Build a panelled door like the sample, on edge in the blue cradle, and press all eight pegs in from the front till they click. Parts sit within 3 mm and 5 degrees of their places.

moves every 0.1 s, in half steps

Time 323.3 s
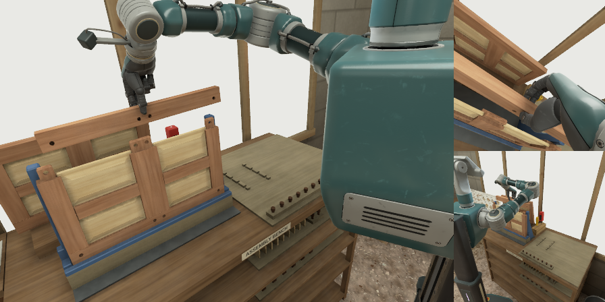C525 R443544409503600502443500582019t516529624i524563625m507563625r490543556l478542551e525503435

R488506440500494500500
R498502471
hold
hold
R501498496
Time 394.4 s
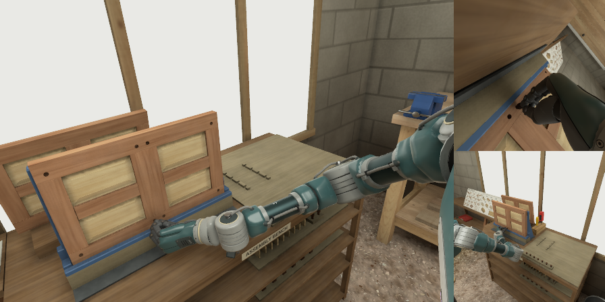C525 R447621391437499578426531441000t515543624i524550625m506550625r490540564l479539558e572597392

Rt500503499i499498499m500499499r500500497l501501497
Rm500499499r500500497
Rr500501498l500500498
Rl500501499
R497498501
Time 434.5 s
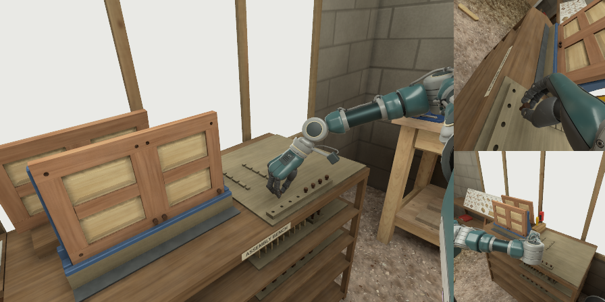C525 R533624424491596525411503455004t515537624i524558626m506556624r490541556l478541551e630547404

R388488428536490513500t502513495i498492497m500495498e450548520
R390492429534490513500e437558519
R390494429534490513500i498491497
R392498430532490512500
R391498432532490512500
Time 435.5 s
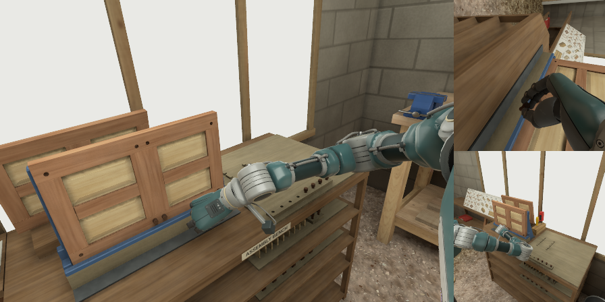C525 R473622391465564569418515445004t515538624i525558626m506555625r490543556l478542551e584585403

R390504433532490512500e392542453
R390504435532490512500e394536446
R389508437532490512500e398530441
R388508439534490513500t503512496i497490496m500496498e400520435
R390508440536490511500
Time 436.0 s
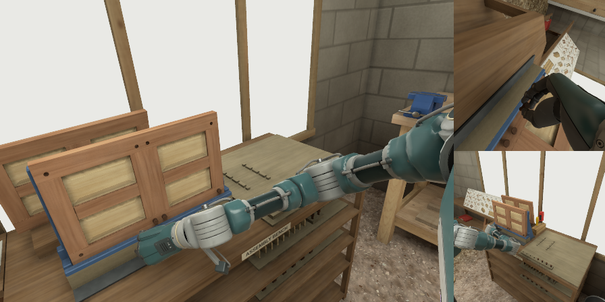C525 R443622375454538580421523444004t515538624i525558626m506555625r490543556l478542551e556594388

R389506442536488511500
R386508445537486514500
R390508450537486514500
R412506461534488511500
R438504472525492507500
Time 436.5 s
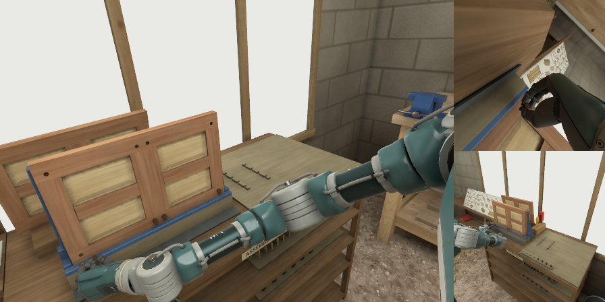C525 R414622361443506582423533445004t515537624i524558626m506555624r490543556l478542551e533594366

R468504488513496505500
R492502499
R503500503500498500500
hold
R502500501
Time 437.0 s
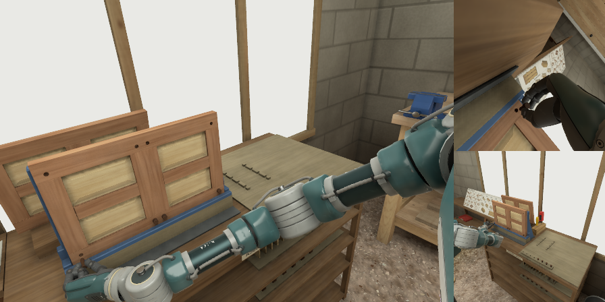C525 R410623360441500581424534445004t515537624i524558626m506555624r490543556l478542551e530593362

hold
hold
R502500501
hold
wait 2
R499500502
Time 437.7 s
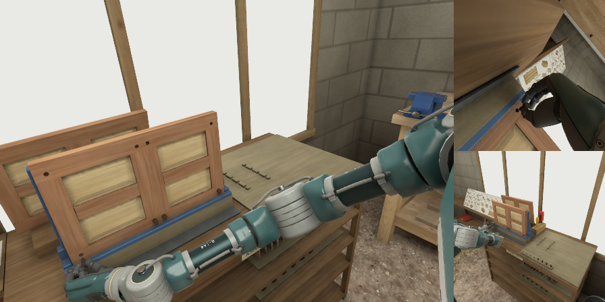C525 R410623360441500581424534445004t515537624i524558626m506555624r490543556l478542551e531593363

R498500506
R497498507m500497499
R496498509
R496500509
R495500507
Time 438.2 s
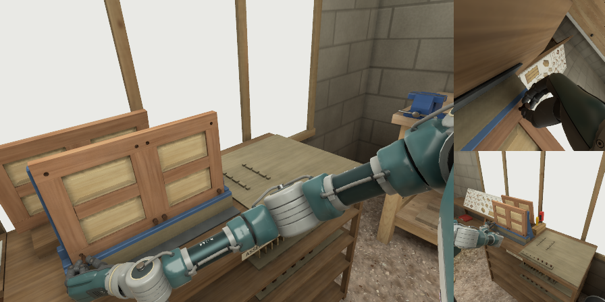C525 R409623363441500581424534445004t515537624i524558626m506555625r490543556l478542551e530593363

R495498502
hold
R498498499
R497498501
hold
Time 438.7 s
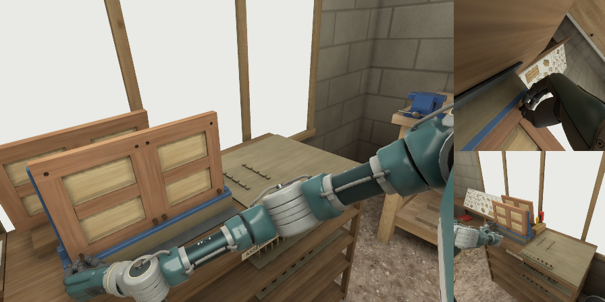C525 R407623364441500581424534445004t515537624i524558626m506555625r490543556l478542551e529592362

R497498501
hold
R499498502
R499498502
R499498504500498500500
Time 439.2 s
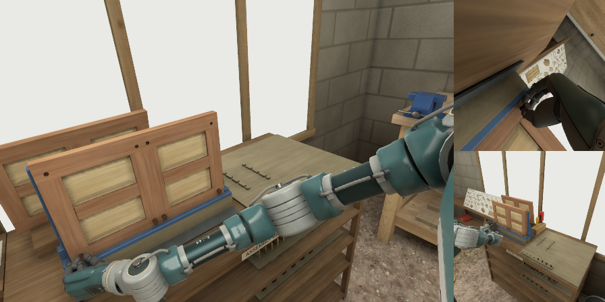C525 R407623364441500581424534445004t515537624i524558626m506555625r490543556l478542551e529592362

R499498504
R498498506498498499500
R496498509
R496498509
R501500498
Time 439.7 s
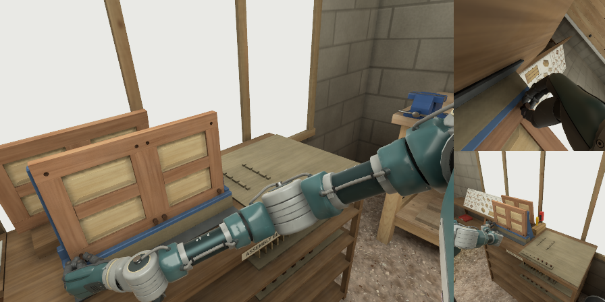C525 R406623365440501580425534443004t515537624i524558625m506555625r490543556l478542551e529591363

R503500499
hold
hold
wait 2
R501498503
R500498504t502519493i497486494m500494497
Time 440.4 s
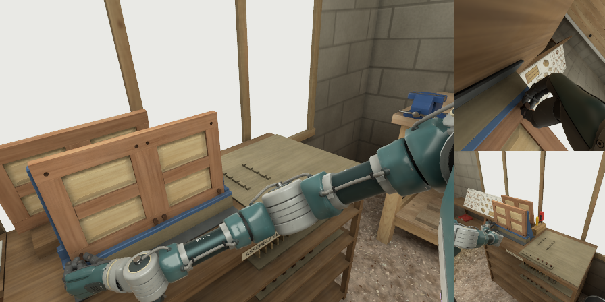C525 R406623365440501580425534443004t515537624i524558625m506555625r490543556l478542551e529591363

R498498506t503521492i497485494m500493497
Rt503522491i497484493
R497498507
hold
R496500509
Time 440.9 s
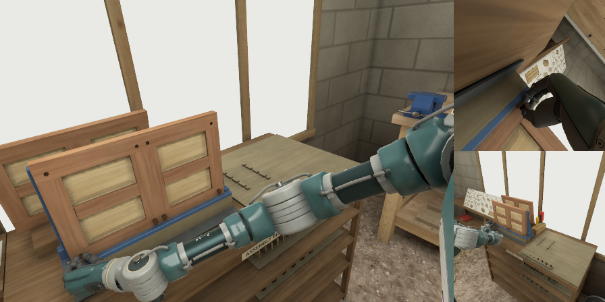C525 R406623365440501580425534443003t515538624i524557625m506555624r490543556l478542551e529591363

R496500511
R496500511
R495500513t503517494i497489496m500495498
R496500511t501506498i499496499m500498499
Rt500499500i500501500m500501500
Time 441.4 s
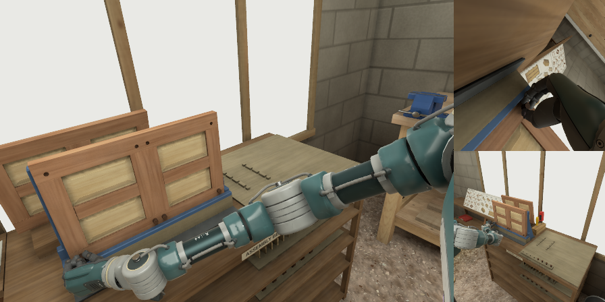C525 R405622366440501580425534443004t514536624i524556625m506555625r490543556l478542551e528591362

R501498503t500499500i500501500m500501500
R505498498t500499500i500503500m500502500
R514498486t500499500i500504500m500503500
R521496474t501496500i500506500m500506500r500499501l500499501
R517494477i500506500m500507500r500497503l501498503
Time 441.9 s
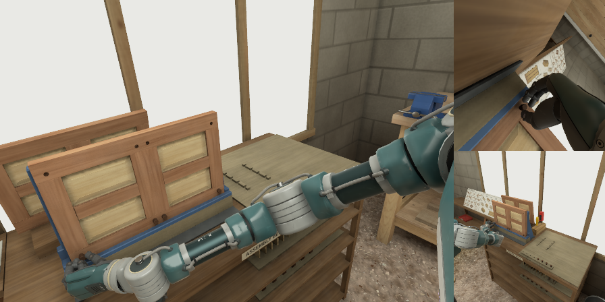C525 R408622363440501580425534443013t514532624i524562625m506560625r490542557l478541552e530592363

R509492488502500501500i500503501m500504501r500498506l500498505
R503494497r500499504
R501494498r500500503
Rr500500502l501500502
Rr500500502
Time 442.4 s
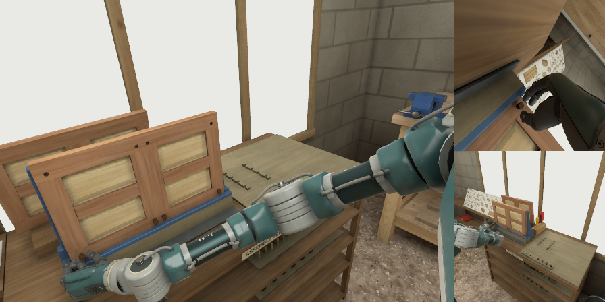C525 R408621363440501580425534444018t515531624i524564626m506563626r490540563l478539557e530592364

Rt500503500i500496500m500496500r500500504l501500503
Rt500505500i500494500m500494500
Ri500494500m500494500
Rt500504500i499493499m500494499
Rt500504500i499493499m500494499
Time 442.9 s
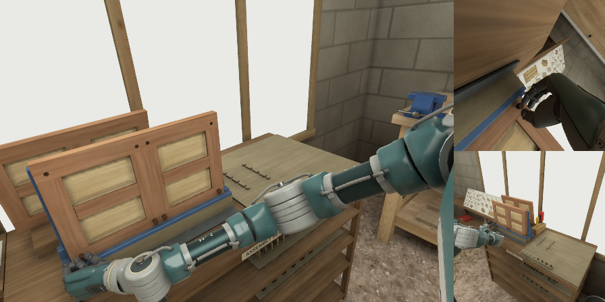C525 R408621363440501580425534444004t515536624i524555625m506555625r490540566l479539559e530592364

Rt500504500i500494500m500494500
Rt500504500i500496500
Rt500504500
Rt500502499m500498499
R499498504t501509496i499495498m499495497r500500499l500500499
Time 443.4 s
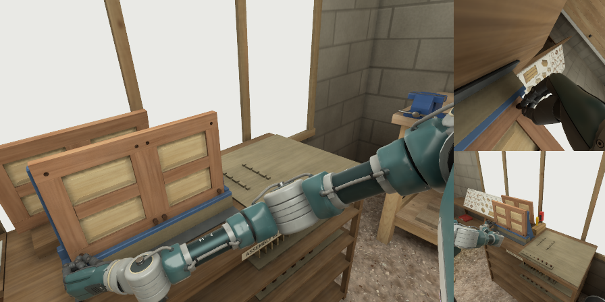C525 R408621363440501580425534444000t515540624i524551625m507551625r490540566l479539559e530592364

R495498509t502518493i498491496m499491495r500500497l500500497
R493498512t502518493i497491496l501500497
R493498514t501509497i498496498m500496498r500500497l501501497
R490496520t500502500i499500500m500499500r500500497l501501498
R488494526t500501499i501500500m499500500l500500498
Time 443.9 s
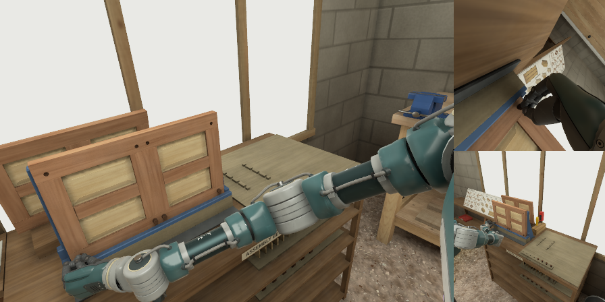C525 R407621364439502580426534443000t515541624i523548624m507549625r490540561l479540555e529591363

R489494528t500502499i501501501r500501498l500500498
R489494530
R491494531l500501500
R494494528
R501494515t501503499l500500501
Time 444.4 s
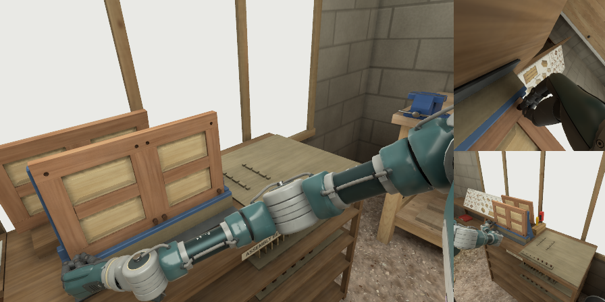C525 R406621364439502579426534442000t514540624i523547624m506549625r490541560l478541554e529591363

R508496501
R507498498
R504498500
Rm500499500
hold
Rt500503499
R501496498
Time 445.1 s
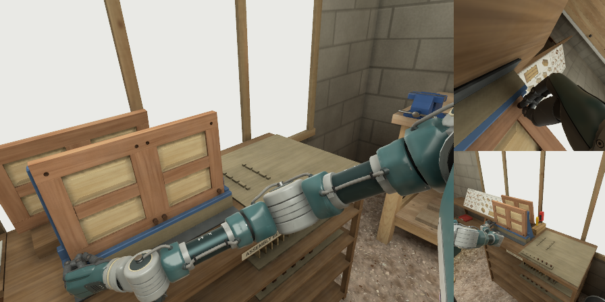C525 R407621364440501580425534444000t515541624i524550625m506549625r490541560l478540555e530592364

R500496496
R496496500i499499499
R493498508
R492496516
R488494526
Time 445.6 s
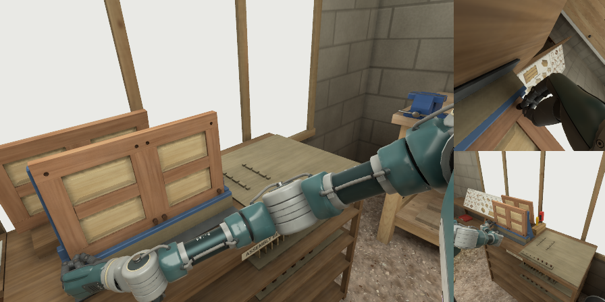C525 R406621364440501580425534443000t514541623i523548624m506549625r490541560l478540555e529591363

R489494530
R488492532t500503499
R488492532i501502501
hold
hold
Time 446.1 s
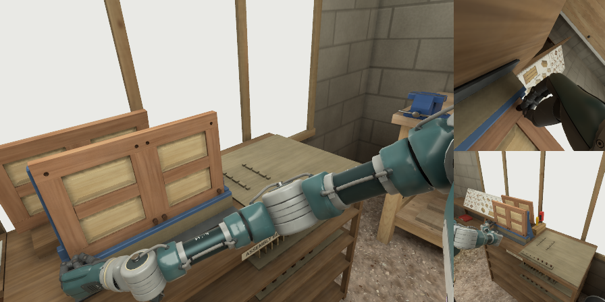C525 R406621364439502579426534442000t513539624i523546623m506549625r490541560l478540555e528591362

R492492533i501504502
hold
Rt500503499
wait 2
R493494536
R496494535
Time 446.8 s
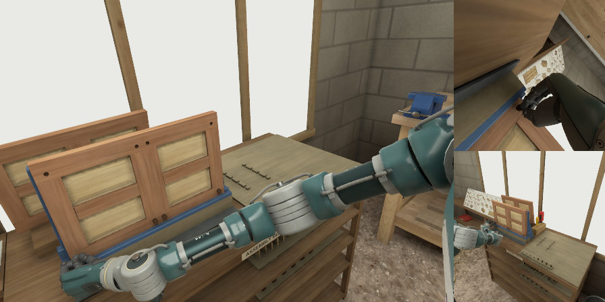C525 R406621364439502579426534442000t513539624i523546623m506549625r490541560l478540555e529591363

hold
R495496537
hold
hold
R496496535i502504501
hold
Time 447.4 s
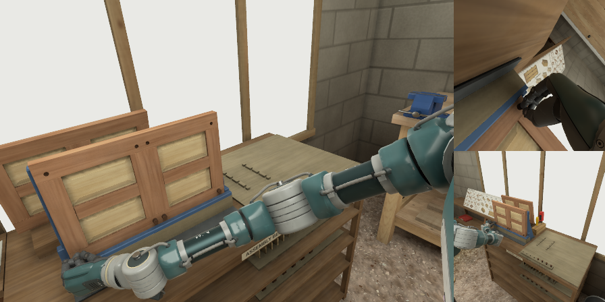C525 R406621365439502579426534442000t514540624i523547624m506549625r490541560l478540555e529591363

hold
hold
Ri500501501
hold
hold
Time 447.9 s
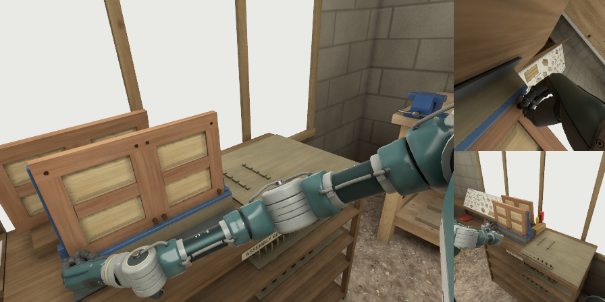C525 R405621366439501579426534443000t514540623i524549624m506549625r490541560l478540555e529591363

hold
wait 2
Ri500499500
hold
Ri499499500
hold
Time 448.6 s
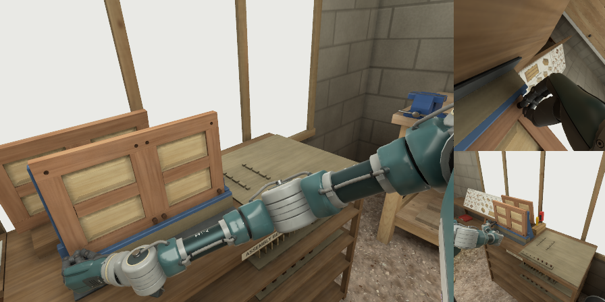C525 R405621367440501580425534443000t514540623i524550625m506549625r490541560l478540555e529591363

Ri499498499
hold
hold
R506498502
R509498493
R511498483
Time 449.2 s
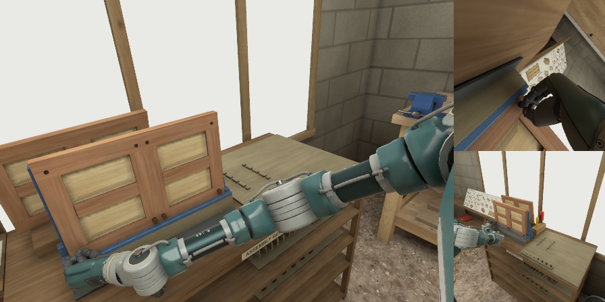C525 R406621367440501580425534444000t514540623i523549625m506549625r490541560l478540555e529591364

R510498478t499503500i500499500
hold
R503500493
hold
Rt499502499
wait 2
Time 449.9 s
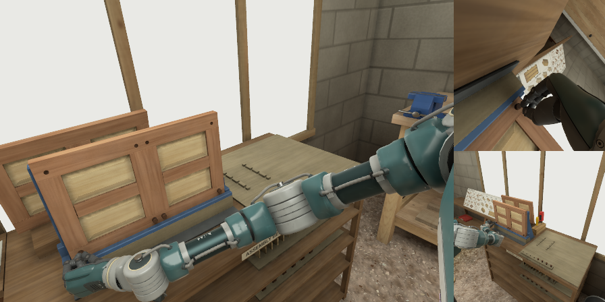C525 R407621364440501580425534444000t514541624i524549625m506550625r490541560l478540555e530592363

hold
hold
R501498496
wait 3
R518496504495500496500t499501499i500500499m500500499r500500501
R540492513490500492500t499495500i501506501m501506500r500500502l500500502e526496546
R570488528481502489500t498489500i501514501m501513500r500499505l501499504e550496576
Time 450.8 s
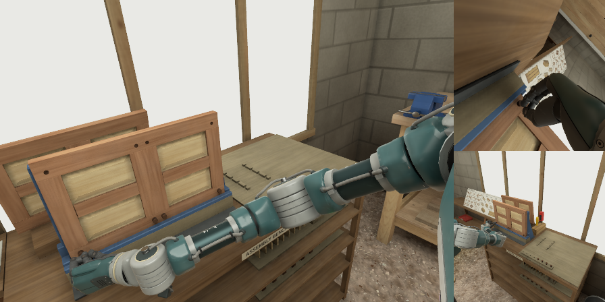C525 R412620366440507580426534442000t513539624i524552625m506553625r490541562l478540556e533592368

R595486538476502485500t498488501i501514501m501514501e570492592
R613486546473502481500t500492501i499510500r500499503l501499503
R620484551471502481500m500504500r500500502
R620488556471502481500l500500501
R619490557473502481500t501500500
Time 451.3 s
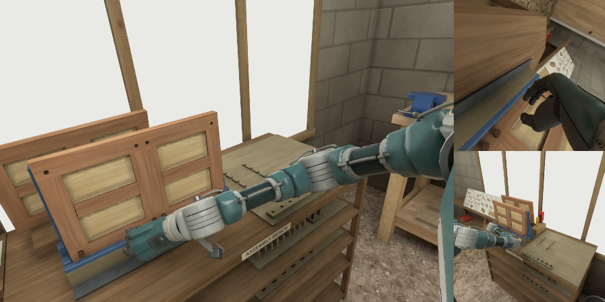C525 R442618379445536575431530435021t513528625i524565626m507565625r490540566l479539560e555588392

R619492557475502482500t501500500
R619492559475502482500
R618492561477502483500t501500500
R615494562476502485500t501500500
R615496562476502485500
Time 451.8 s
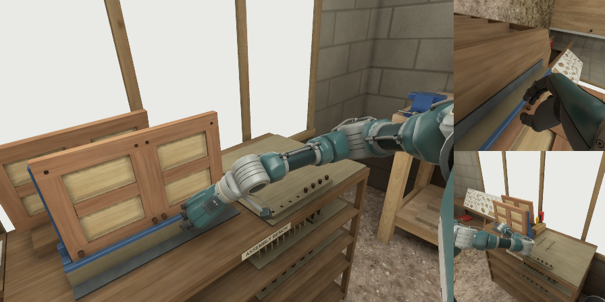C525 R474617394452559565434525429021t514528625i524565626m507565625r490540566l479539560e584575408

R615496564476502485500
R615498564476502485500
R615498564476502485500
R616500567477502483500
R613502568477502483500
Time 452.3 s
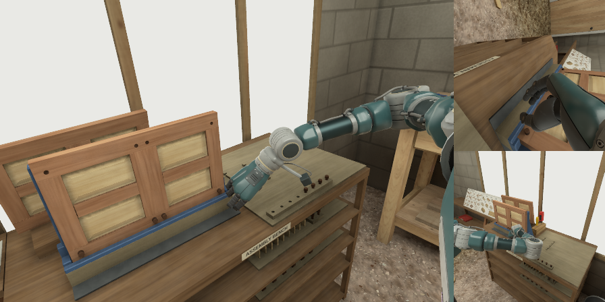C525 R504618411463578550437518425021t514528625i524565626m507565625r490540566l479539560e612557410

R613506568476502485500
R613508568474502484500
R613508568475502482500
R610510565475502482500
R611514563473502481500
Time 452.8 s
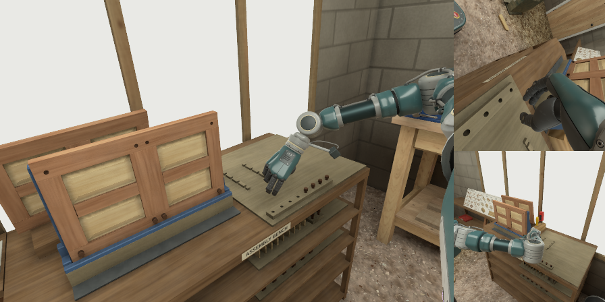C525 R535621428476592531438510422021t514528625i524565626m507565625r490540566l479539560e629546405

R611516563471502481500
R605520561471500481500
R595522555473500481500
R571518539480502486500
R547512524487502489500
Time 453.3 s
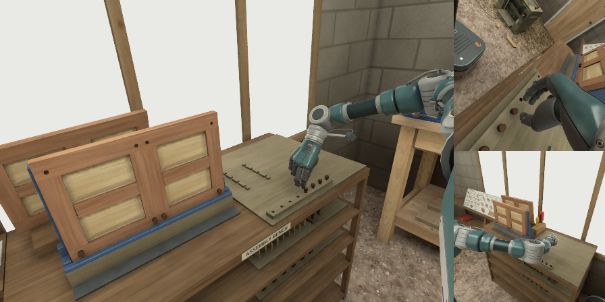C525 R559626441490599508438500422021t514528625i524565626m507565625r490540566l479539560e629547405

R522506508494500493500
hold
hold
hold
hold
R499504497
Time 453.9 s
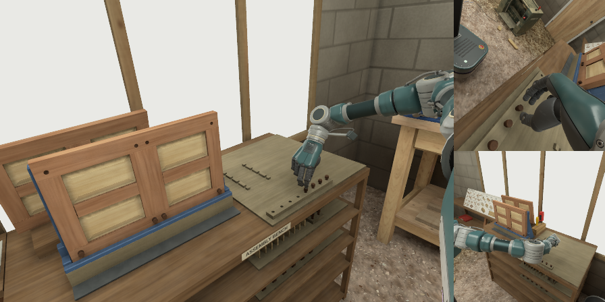C525 R561627442492599507438500422021t514528625i524565626m507565625r490540566l479539560e628548405

R499512497
R500520496
R500522496
R500520496
R501514496t501504500i500496500m500497500
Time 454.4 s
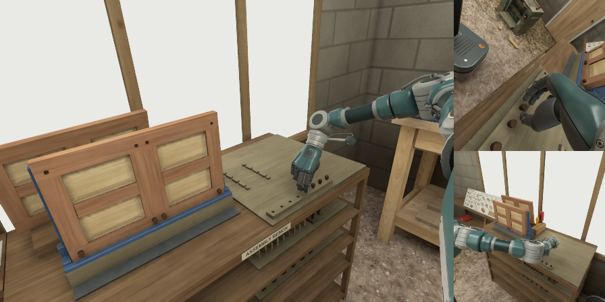C525 R561631442492599507438500422021t514528625i524565626m507565625r490540566l479539560e627550406

Rt501506500i500494500m500495500
Rt500506500i500494500m500495500
Rt500505500i500494500m500495500
Rt500505500i500494500m500495500
Rt500501500i500493500m500495500
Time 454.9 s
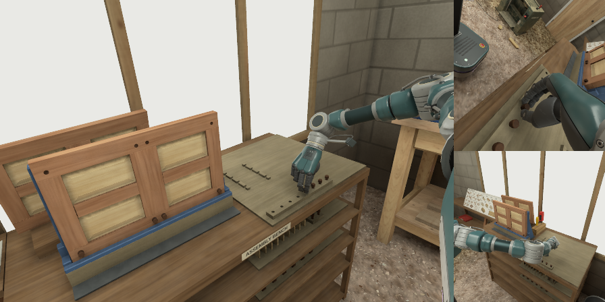C525 R561633442492599507438500422008t515535625i524558626m507558626r490540566l479539560e627550406

Rt500504499i500497499m500499499
Rt501510497i499496498m499497498r500500498l500500498
Rt502517494i498495497m499496497r500500497
Rt502517494i498493497m499494497r500500497l501500497
Ri498491497m500493497r500500497
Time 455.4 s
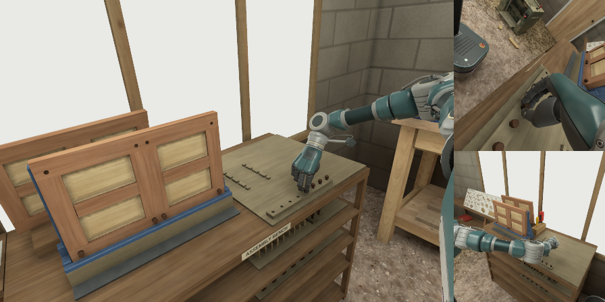C525 R561633442492599507438500422005t515537624i524557626m506557625r490540564l479539558e627550406

Rt502514495i498490496r500500497l501501497
R499498497r500500497
R499492497r500500497l500500498
R499486497r500500497l500500498
R501474498
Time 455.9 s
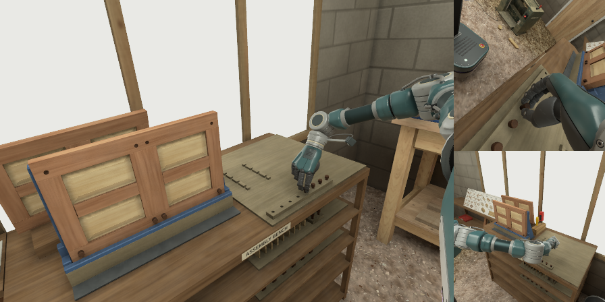C525 R561632442492599507438500422004t515537624i524556626m506557625r490540559l479540554e627549406

R498466495r500501498l500501498
R480462484507500505500
R459462472514500509500
R431454455522500515500r499501499l500501499
R409446440527498519500
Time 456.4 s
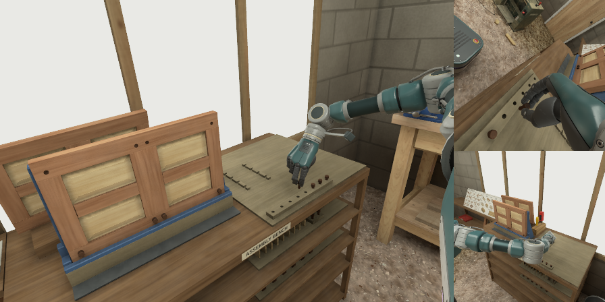C525 R552622437486598516438504422004t515537624i524556626m506557625r490541557l479541552e631545404

R399442432530498522500
R397444434528500521500r500501499
R395448433526500521500
R393452432525500520500
R393452432525500518500e460520521
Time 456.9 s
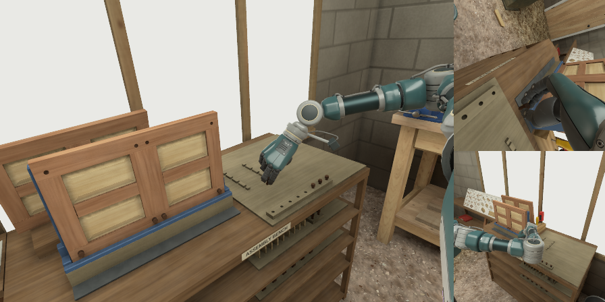C525 R524608421470587540437513424004t515537624i524556626m506557625r490542556l478541551e629545405

R393452432525498518500e446522525
R394454430525498518500
R394460430523500517500
R393460432523500517500
R392460434523500517500
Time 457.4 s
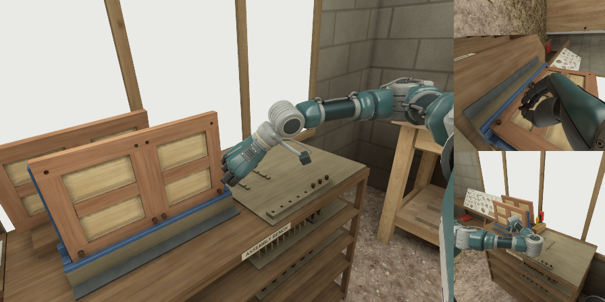C525 R495596405457570557435519427004t515537624i524556626m506557625r490542556l478541551e609554412

R392458434525500518500
R390460435526500516500
R390462435526500516500e372530493
R390462435525498518500
R392462436525498518500
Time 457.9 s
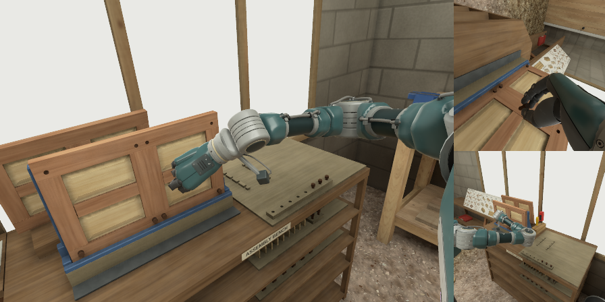C525 R465585389448549570431525432004t515537624i524556626m506557625r490542556l478541551e576563411

R392464436525500518500
R389464437527500519500
R389464437527500519500
R388464439529498519500
R388464441531498520500e400492435
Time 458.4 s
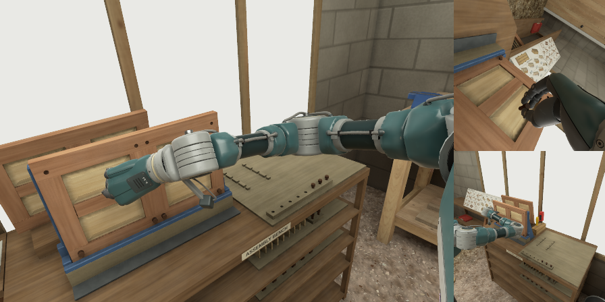C525 R435574373442522579427529438004t515537624i524556626m506557625r490542556l478541551e544566398

R386464445532498523500
R389464448532498523500i497490496r500501499
R408474459527498519500
R436480472520498514500
R468490488512500507500
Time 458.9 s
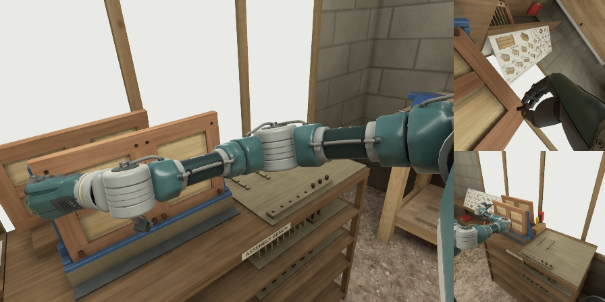C525 R409565361441492580422530445004t515537624i524557626m506557625r490543556l478541551e525564380

hold
hold
R502502501
hold
R499500502
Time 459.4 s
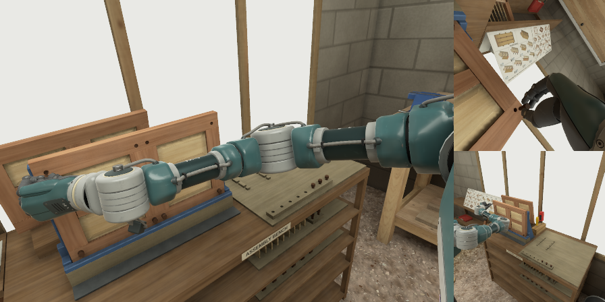C525 R408565361441490580422531446004t515537624i524557626m506557625r490543556l478541551e524564379

R499500508
R498500510
R498502510
R497500507
R497500507
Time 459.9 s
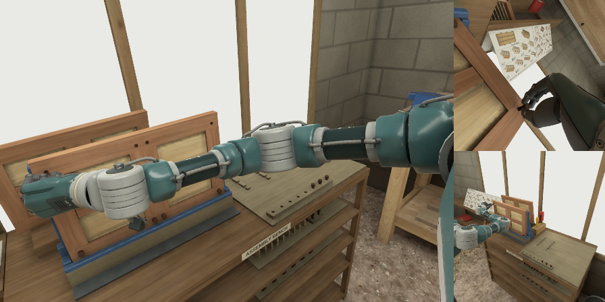C525 R407565364441490580422531446004t515537624i524557626m506557625r490543556l478541551e524564380

R496498505
R497498503
R497498501
R498498499
R496498499
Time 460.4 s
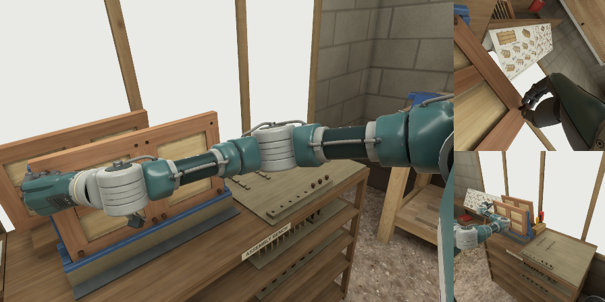C525 R406565366441490580422531446004t515537624i524556626m506557625r490543556l478541551e524564380

R496498500
hold
R497498503
R495500507
R501500498
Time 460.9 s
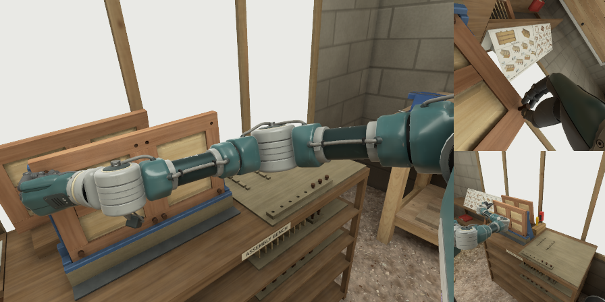C525 R406565365441490580422531446004t514537624i524556626m506557625r490543556l478541551e524564379

hold
hold
R503498499
hold
hold
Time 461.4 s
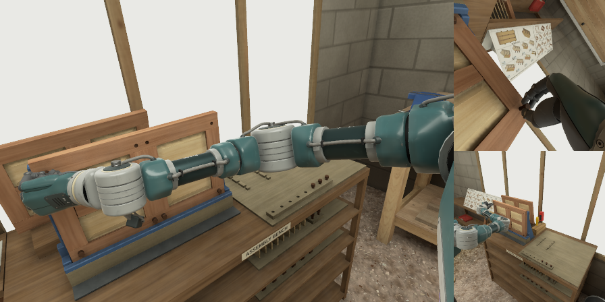C525 R406565366441490580422531446004t514537624i524556626m506557625r490543556l478541551e524564379

hold
R501498496
R501496496
hold
R501498498
